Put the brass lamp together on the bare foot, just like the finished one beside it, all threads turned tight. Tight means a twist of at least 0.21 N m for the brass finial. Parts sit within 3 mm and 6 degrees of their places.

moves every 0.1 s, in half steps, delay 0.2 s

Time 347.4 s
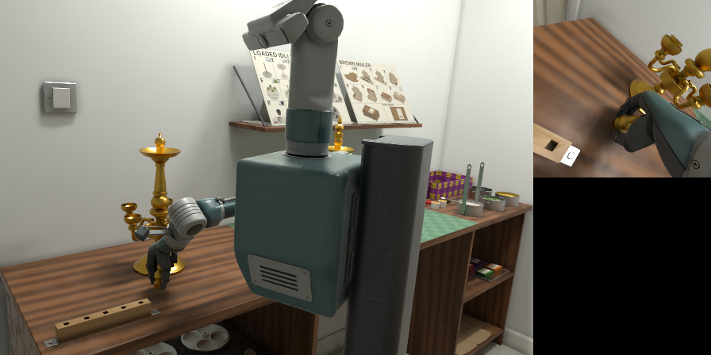C512 R441622505500600500437500577022t516530624i524567625m506567625r490541559l479541554e522570539

R500490497
hold
R500496497r499501499
hold
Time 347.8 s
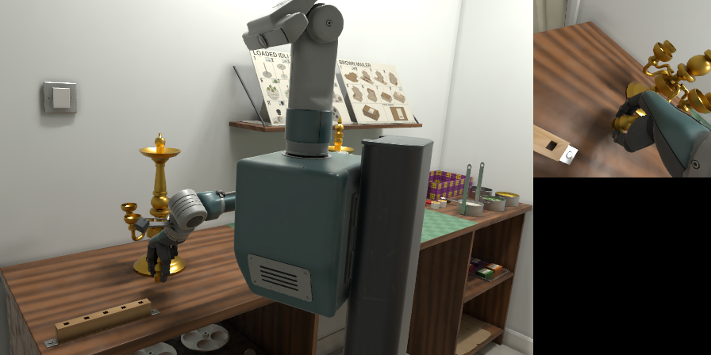C512 R442619505500600500437500578022t516530624i524567625m506567625r490542557l478541551e522568539

hold
hold
hold
R500498500
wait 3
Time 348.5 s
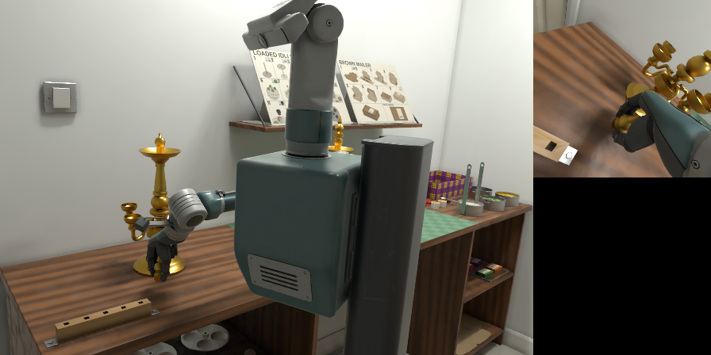C512 R441619506500600500437500577022t516530624i524567625m506567625r490542556l478542551e522568539

R499472493
R501444489501498502500
R507414489501494502500e497460510
R513396495500494500500e504448515
R521384504500492500500e514442515
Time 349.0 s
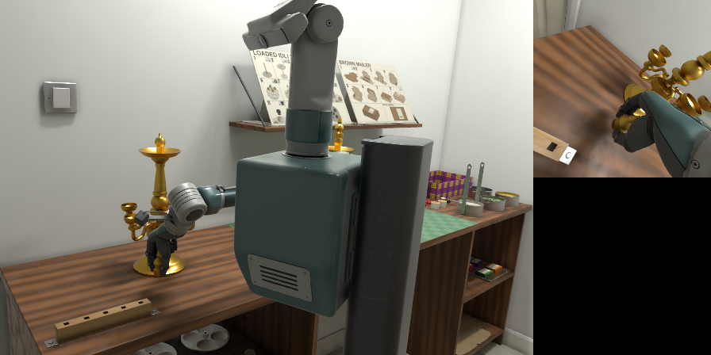C512 R441613505500600500436500577022t516530624i524567625m506567625r490542556l478542551e521567540

R525386513500490500500e531446517
R529388523500490500500e540446515
R530392532500492500500e544448511
R528394539500492500500
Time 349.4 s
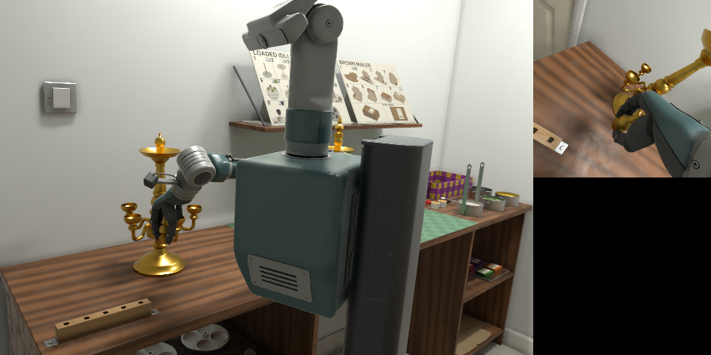C512 R445591506499600500432499573022t516530624i524567625m506567625r490542556l478542551e524555543

R526396543500490500500
R522398551500490500500
R517400558501490502500
R509404564501490502500
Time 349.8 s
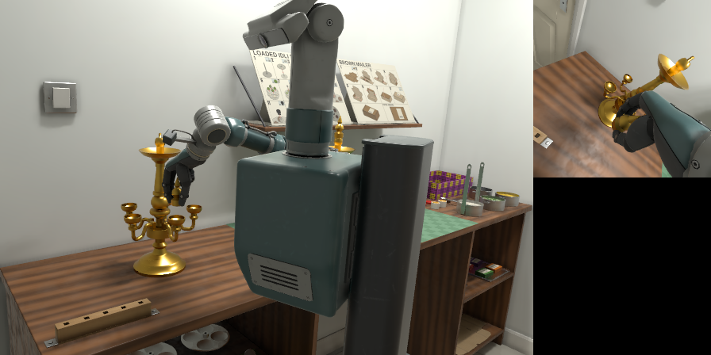C512 R451569514499600500427500569022t516530624i524567625m506567625r490542556l478542551e533545545

R505408568501490502500
R494414573500492500500
R485420578500490500500
R470428582501488502500e480476498
